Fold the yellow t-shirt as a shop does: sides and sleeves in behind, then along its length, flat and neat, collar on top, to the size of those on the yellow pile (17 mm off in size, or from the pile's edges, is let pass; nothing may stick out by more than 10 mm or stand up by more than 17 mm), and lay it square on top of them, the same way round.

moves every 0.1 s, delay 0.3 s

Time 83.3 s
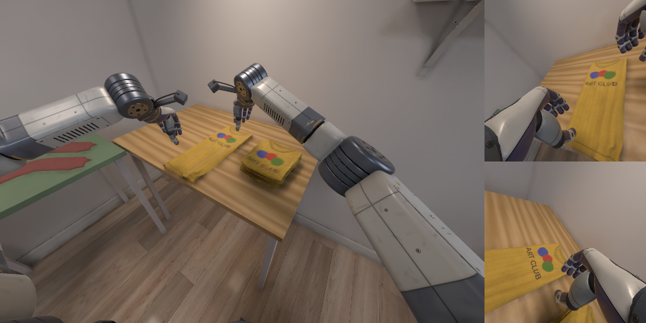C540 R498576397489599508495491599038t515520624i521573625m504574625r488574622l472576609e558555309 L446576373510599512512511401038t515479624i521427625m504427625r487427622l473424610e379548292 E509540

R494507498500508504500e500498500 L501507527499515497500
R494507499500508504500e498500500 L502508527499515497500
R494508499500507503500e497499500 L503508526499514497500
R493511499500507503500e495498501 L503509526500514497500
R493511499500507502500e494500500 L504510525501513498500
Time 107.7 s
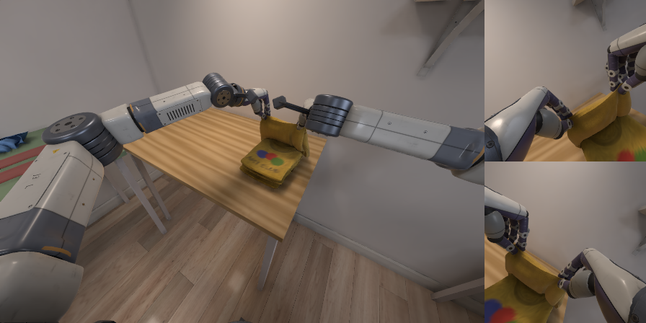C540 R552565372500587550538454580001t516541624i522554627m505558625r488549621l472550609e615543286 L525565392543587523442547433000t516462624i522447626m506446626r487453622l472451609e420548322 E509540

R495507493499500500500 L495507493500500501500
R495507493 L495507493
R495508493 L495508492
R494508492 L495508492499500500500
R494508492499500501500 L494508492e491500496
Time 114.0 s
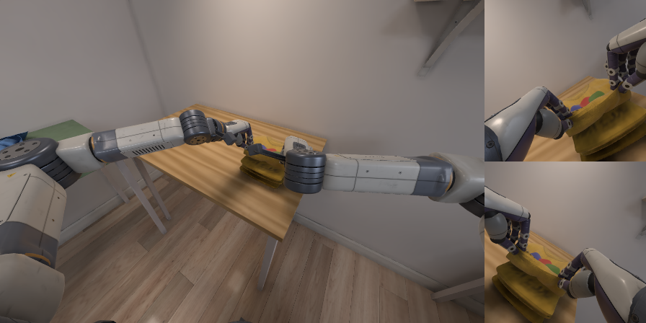C540 R536583351497588547536457583001t516541624i522554627m505558625r488549621l472550609e610551291 L509583371538590523442543430000t516462624i522447626m504446626r487453622l472451609e399557312 E509540

R507484510501499500500 L507483510501499500500
R507483510 L508482511501499500500
R508481511 L507482511501499500500
R508480512 L507481512e510489505
R508479513 L507479513501500500500e511488505
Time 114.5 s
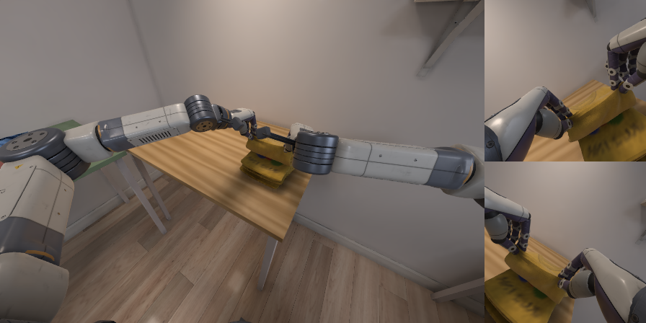C540 R540575356495588548535456583001t516541624i522554627m505558625r488549621l472550609e613548288 L513575376537589525443543430000t516462624i522447626m504446626r487453622l472451609e404553315 E509540

R508477514501499500500 L509477514501500499500e514488506
R509476516 L509476516501500499500e515488506
R509474517502500500500 L509474517
R508473517e499487498 L508473517501500499500
R507474516 L506473516502500499500
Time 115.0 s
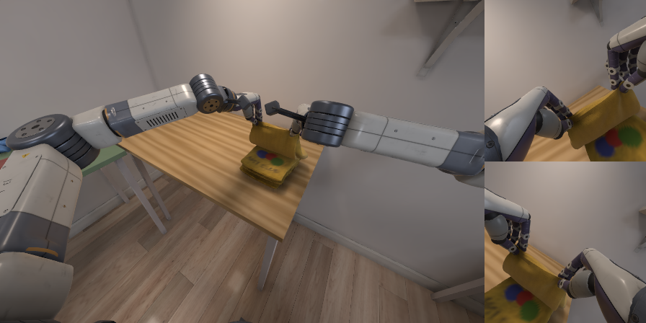C540 R544564363495587549535456583001t516541624i522554627m505558625r488549621l472550609e615543286 L517564383538589526444545431000t516462624i522447626m504446626r487453622l472451609e410547318 E509540

R505473514501500499500 L505473514
R502475511502500499500 L503474511
R500476508 L500475508501499499500
R496476507 L495476507
R491475506501500500500 L490476507
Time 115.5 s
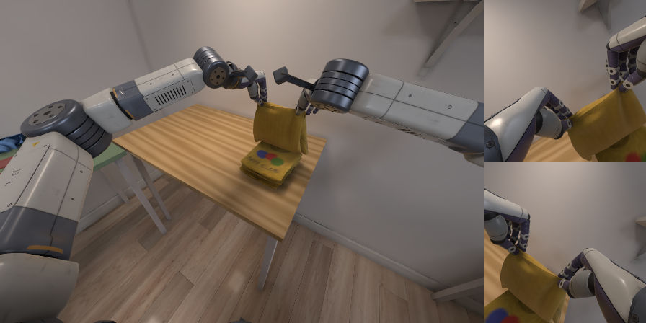C540 R548550371496586550535454582001t516541624i522554627m505558625r488549621l472550609e613537286 L520550391539588528444546432000t516462624i522447626m504446626r487453622l472451609e418542321 E509540

R486477508e484485507 L486477508501500499500
R484479510501500499500 L484478510
R482482512 L481482512
R480487512501500500500 L481487512501500500500e496496497
R478494513501500500500 L478494513e493500497
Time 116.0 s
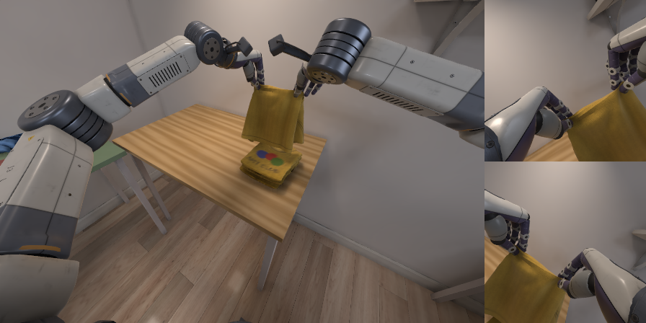C540 R543537375496585552534453581001t516541624i522554627m505558625r488549621l472550609e608532289 L516538395540587529445548432000t516462624i522447626m504446626r487453622l472451609e420537321 E509540

R476499513 L476498514501500499500e492503498
R473502514502500499500 L473502514
R470503515 L470503515501500499500
R468503515 L468503515
R467503514502500500500e468498511 L467504515501500499500
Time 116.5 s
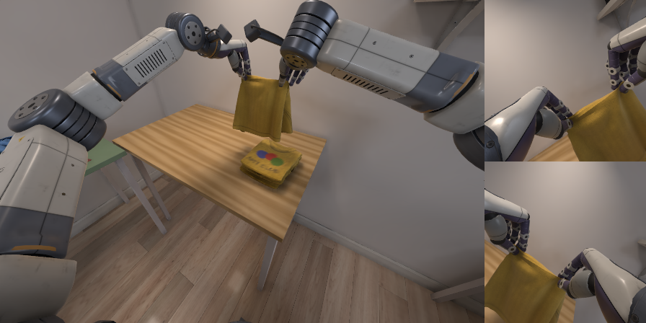C540 R532533382496585553534451580001t516541624i522554627m505558625r488549621l472550609e596528294 L505533402540586530445549433000t516462624i522447626m504446626r487453622l472451609e418537320 E509540

R469504513e469498509 L469504514
R471504513e469500508 L470504513
R475505512501500500500e472502507 L475505511501500500500
R479505511 L479505511
R483506509 L483506510
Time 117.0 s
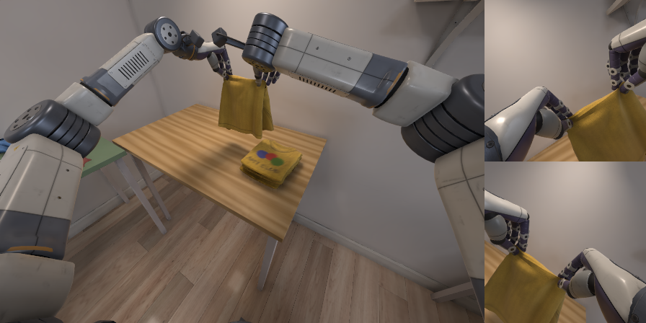C540 R516535390497584555534449579001t516541624i522554627m505558625r488549621l472550609e580527301 L488535410542585531445551433000t516462624i522447626m504446626r487453622l472451609e413541319 E509540

R486507508 L486507509
R488508507 L488509507
R489510507 L489510507
R490512506 L490512506
R491513506 L491513506
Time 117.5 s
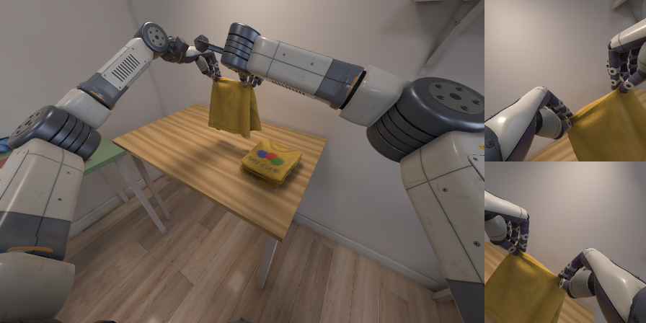C540 R506538395497583555534449579001t516541624i522554627m505558625r488549621l472550609e568528303 L478538415542585532446551434000t516462624i522447626m504446626r487453622l472451609e412544318 E509540

R492513505 L492513505
R493514504 L493513504e497504500
R495514503 L494514504e496504498
R495513503 L496513503
R496512502 L497512502
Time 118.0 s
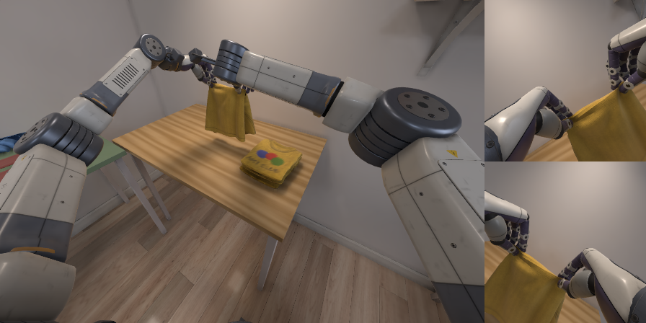C540 R501544399497583555534449579001t516541624i522554627m505558625r488549621l472550609e562532305 L474544418542585532446551434000t516462624i522447626m504446626r487453622l472451609e411547319 E509540

R497511502 L497511502
R498510501 L497510502
R498508501 L498508501
hold
R500501500
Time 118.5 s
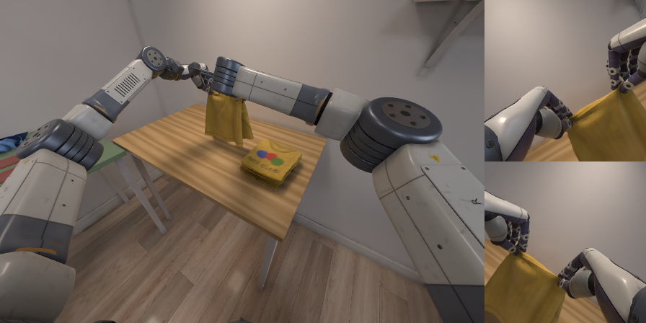C540 R499551400497583555534449579001t516541624i522554627m505558625r488549621l472550609e560536306 L472551420542585532446551434000t516462624i522447626m504446626r487453622l472451609e410551318 E509540

L500500500
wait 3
R500500500
hold
R500502500 L500502500
R500504500499500500500 L500504500
R500506500e500499500 L500506500499499500500
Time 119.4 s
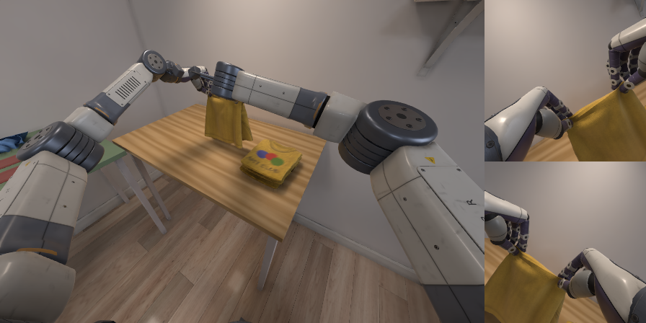C540 R498553400497583555534449579001t516541624i522554627m505558625r488549621l472550609e560537306 L471553420542585532446551434000t516462624i522447626m504446626r487453622l472451609e410552318 E509540

R499507499499500500500 L500506499
R499507498499500500500 L499507498499500501500
R499508498 L499508498499500501500
R499508498499500501500 L499508498499500501500
R499508498498500501500 L498508498499500501500
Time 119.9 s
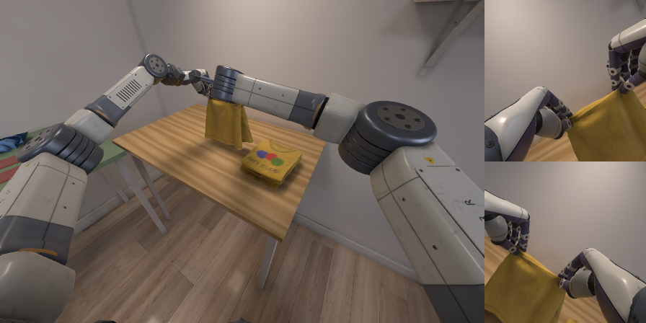C540 R498555400497584554534450580001t516541624i522554627m505558625r488549621l472550609e560537307 L471556420541586531446551433000t516462624i522447626m504446626r487453622l472451609e409553318 E509540

R498506497498500501500 L498506497498500501500
R498506496498500501500 L498505496498500501500
R497505494498500501500 L496504495498500502500
R496504493497500501500 L495505493498500502500
R493503491497500501500 L494504490498500502500
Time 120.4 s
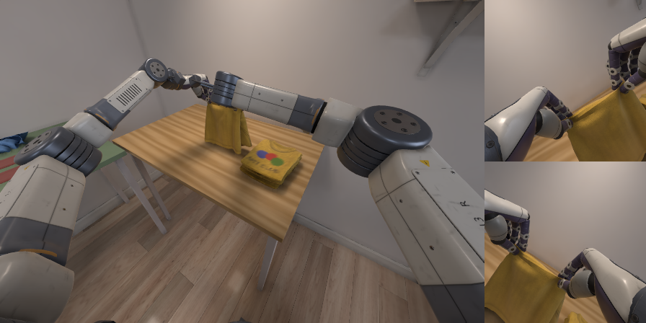C540 R497559398496585552534452581001t516541624i522554627m505558625r488549621l472550609e560539307 L470560418540587529445548432000t516462624i522447626m504446626r487453622l472451609e408554317 E509540

R491503489497500501500 L492503488497500502500
R490502488497500501500 L490502488497500502500
R490502487497500501500 L491501488497500502500
R490501486497500501500e497496499 L490501487497500502500
R490501486497500501500e496495499 L490500485497500502500
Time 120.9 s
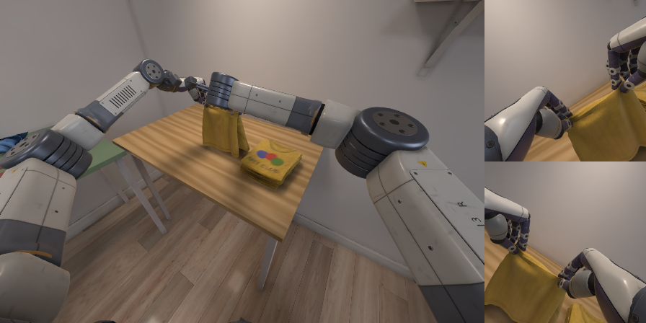C540 R494562394494588548535457583001t516541624i522554627m505558625r488549621l472550609e560540307 L467562414536590525443543430000t516462624i522447626m504446626r487453622l472451609e403554315 E509540

R490500485496500501500 L489500484497500502500
R488500484496500501500 L489500484497500502500
R489499485497500501500 L490500485497500502500e487494489
R490499486497500502500 L490500486497500502500e489495491
R493500489497500502500 L493500489497501502500e494497495
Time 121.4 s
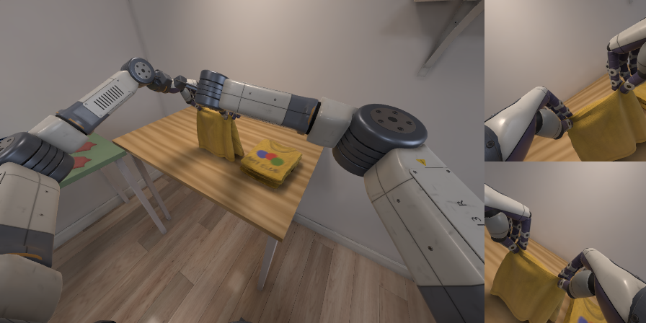C540 R488562386492590542536463586001t516541624i522554627m505558625r488549621l472550609e558539307 L461562406533592521442537427000t516462624i522447626m504446626r487453622l472451609e397554311 E509540

R495501492496499501500 L496501493497501502500
R498502498496500501500 L498502498497500503500
R501503502497500501500e500495499 L501503501497500503500
R503507504497500502500e502495499 L503506504497500502500
R505508507497500502500e504497499 L505508506498500502500
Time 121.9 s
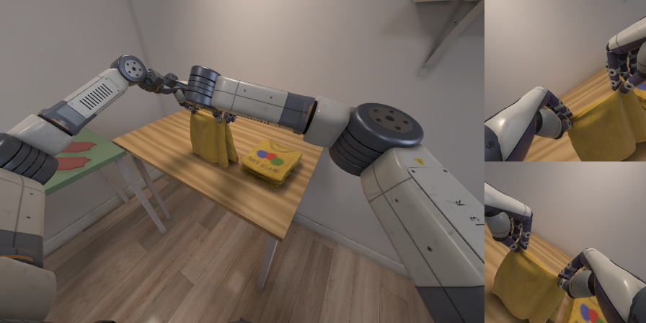C540 R484562380490592537537469588001t516541624i522554627m505558625r488549621l472550609e556538307 L457563400529594516440531426000t516462624i522447626m504447626r487453622l472451609e392552307 E509540

R505509508497500501500e502501500 L505510508498500502500
R505509508497500501500 L505510508498500502500
R505510507 L505510507498500502500
R505509507498500501500 L505508507
R505509507 L505508507499500501500
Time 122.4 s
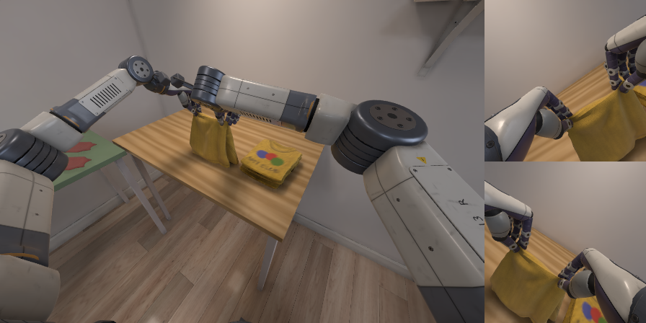C540 R486566383488594532538475589001t516541624i522554627m505558625r488549621l472550609e556537306 L459566403526596512439525425000t516462624i522447626m504447626r487453622l472451609e396551310 E509540

R505508507499500501500 L504508508499500501500
R505509507499500500500 L505509507499500501500
R504509506499500500500 L504509505499499501500
R502509503 L503509503
R501508501 L501509502
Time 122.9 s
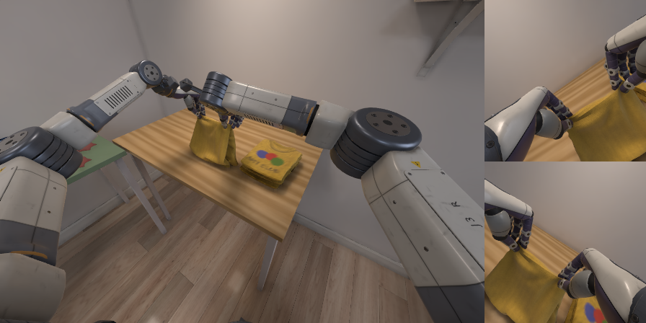C540 R489571386486595529538478590001t516541624i522554627m505558625r488549621l472550609e557540307 L461571406524597509439522424000t516462624i522447626m504447626r487453622l472451609e401552313 E509540

R501509501 L500509501
R500509500 L500508500
R500509500 L500508500
R500508499499500500500 L500508500
R500508499 L500508499
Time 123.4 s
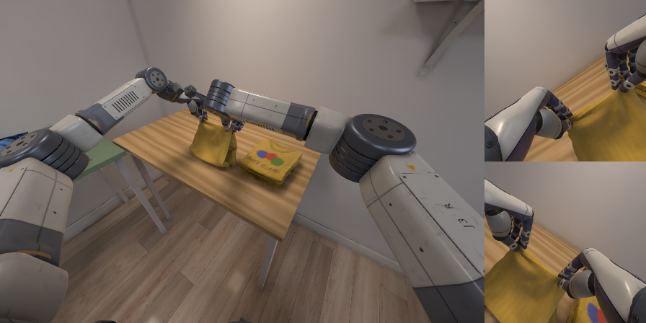C540 R490576388486595528538479590001t516541624i522554627m505558625r488549621l472550609e558543308 L462576408523597509439521424000t516462624i522447626m504447626r487453622l472451609e402554314 E509540

R499508499 L500508499
R499507500 L499507499
R499506500 L499506500
R500506499e501499500 L499506499
R500505499 L499506499
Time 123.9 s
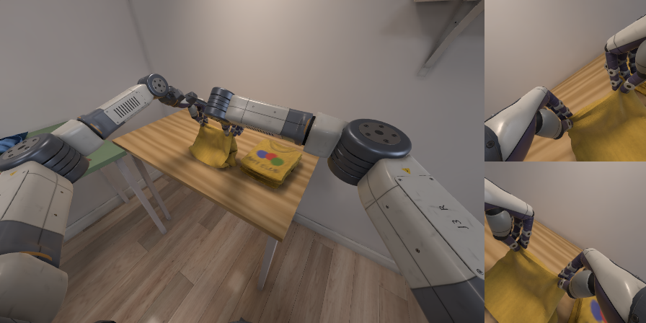C540 R489580387486595528538479590001t516541624i522554627m505558625r488549621l472550609e558546308 L462580407523597509439521424000t516462624i522447626m504447626r487453622l472451609e401556314 E509540

R500502499
L500501500
hold
hold
hold
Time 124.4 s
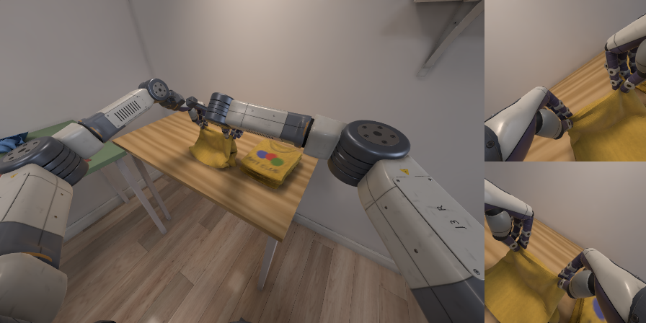C540 R489583387486595528538479590001t516541624i522554627m505558625r488549621l472550609e558546308 L462583407523597509439521424000t516462624i522447626m504447626r487453622l472451609e401557313 E509540

R500497501501500500500 L500496500
R500493501502500500500 L500493500501501499500
R500490500502500499500 L500490500
R501490500503500499500 L500490500502500498500
R501489501503500499500 L501488501502500498500
R501488501503500499500 L501488501502500498500
R501487501503500499500 L502487502503500498500
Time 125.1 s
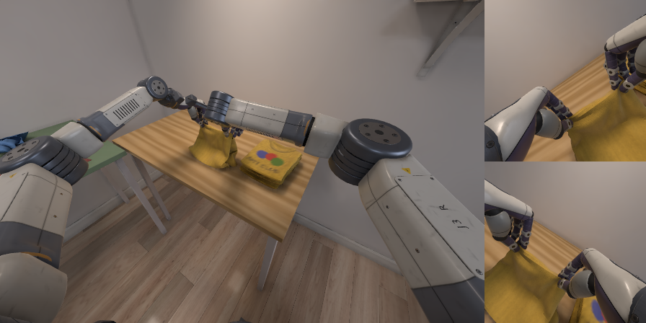C540 R489580387487595530538477590001t516541624i522554627m505558625r488549621l472550609e558545308 L462580407524597510439523424000t516462624i522447626m504447626r487453622l472451609e401557313 E509540

R501487502503500499500 L501487502503500498500
R502486503504500499500 L501486502503500498500
R502486503504500499500e502497499 L502486503503500497500e500494500
R503486503504500498500e501491498 L503485504503500497500
R503485504504500498500 L503485504503500497500
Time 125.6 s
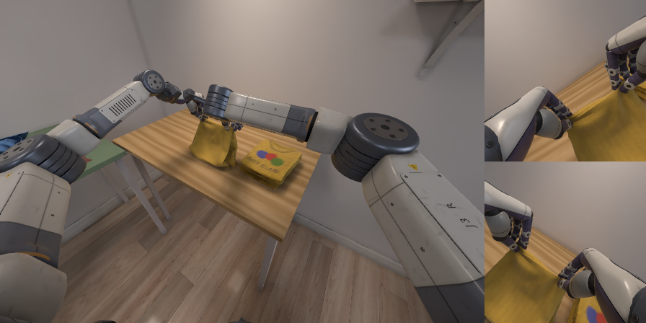C540 R490574388489593535538471588001t516541624i522554627m505558625r488549621l472550609e559542308 L463574408527595514440528425000t516462624i522447626m504447626r487453622l472451609e400556313 E509540

R503485504504500498500 L503486504503500497500
R503486505504500499500 L503486504504500498500
R504486506505500499500 L504485505504500498500
R504486506505500498500 L505485506504500497500
R505486507505500498500 L506486508504500496500
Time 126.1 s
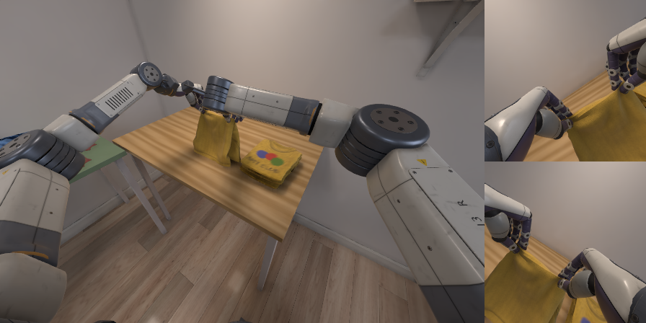C540 R491566390491591542537464586001t516541624i522554627m505558625r488549621l472550609e559538307 L464566410532593519441535427000t516462624i522447626m504447626r487453622l472451609e401554313 E509540

R507486509505500498500 L507486510504500496500
R509486512505500498500 L508486512505500496500
R510486514506500498500 L510485514505500497500
R510487514505500498500 L509488513504500497500
R510489512504500498500e502494498 L509489512504500497500
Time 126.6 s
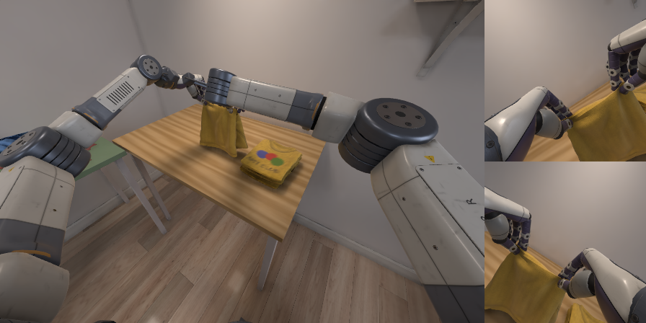C540 R494558394494587549535456582000t516541624i522554627m505558625r488549621l472550609e560536306 L467558414537589526443544430000t516462624i522447626m504447626r487453622l472451609e404553315 E509540

R507492509504500499500 L506493509503500498500
R504496505503500499500 L504496505502500499500
R501504502 L501503502
R500510500499500500500 L500510500
R499515499 L499515499499500500500
